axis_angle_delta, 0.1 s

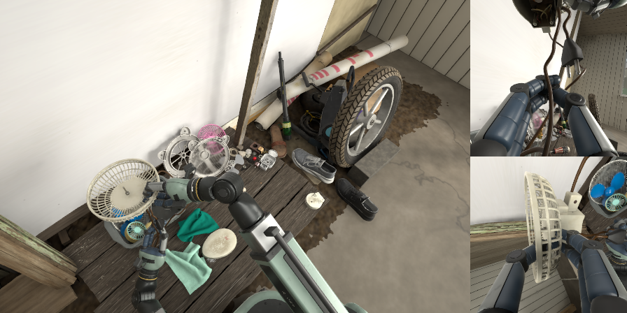R 638 -33 613, 70 55 -46, -35 -30 -89, 0, tips 0 6 139, 12 19 149, -12 17 149. L 632 -39 409, 49 -69 53, -86 -45 22, 0, tips 0 -13 138, 12 9 141, -12 11 141. Camera 250 83 1340, 36 -43 -82, -68 -72 8

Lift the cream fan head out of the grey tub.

right position: 0.0 0.0 0.1; rotation: 0.73 -0.68 -0.06 0.4; thumb: 0.0 1.9 -1.5; index: 0.0 -3.6 -1.9; middle: 0.0 -3.5 -1.9
left position: 0.0 0.0 0.0; rotation: -0.02 0.10 0.99 0.1; gripper: 0.1; thumb: 0.0 -1.7 -1.4; index: 0.0 1.6 -1.1; middle: 0.0 1.5 -1.1
